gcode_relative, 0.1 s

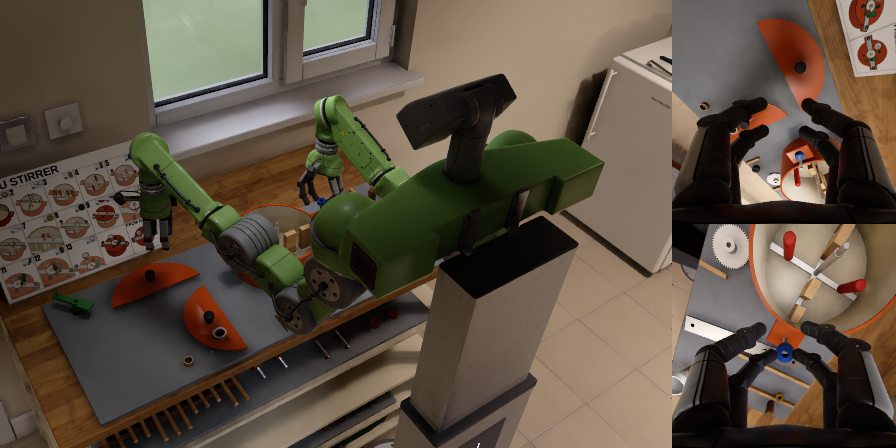R 550 -76 178, -9 15 -99, 87 50 0, 37, tips 18 -27 147, 18 26 147, -18 17 147, -18 -16 148. L 601 349 202, 0 0 -100, 87 -50 0, 37, tips 18 27 147, 18 -26 147, -18 -26 147, -18 27 146. Base. Camera -630 787 1367, 60 -47 -65, -57 -82 7

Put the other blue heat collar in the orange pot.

T1 G91 G1 X0.3 Y-0.2 Z-3.7 A0.0 B0.0 C0.0 S37.4
T2 G91 G1 X0.0 Y0.0 Z0.0 A0.0 B0.0 C0.0 S36.7
